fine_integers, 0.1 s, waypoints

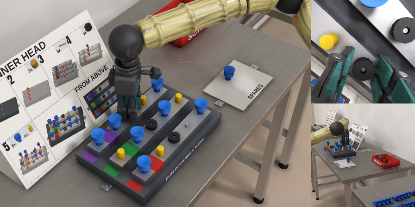R 759 -193 933, 0 0 -100, -21 98 0, 37. Base. Camera 343 642 1871, 27 -66 -70, -93 -38 0
75856,-19314,93307,3351,-31230,-29,3708,0,0,0

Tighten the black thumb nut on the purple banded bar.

75925,-19271,93277,13009,-28529,41,3710,38,12,4
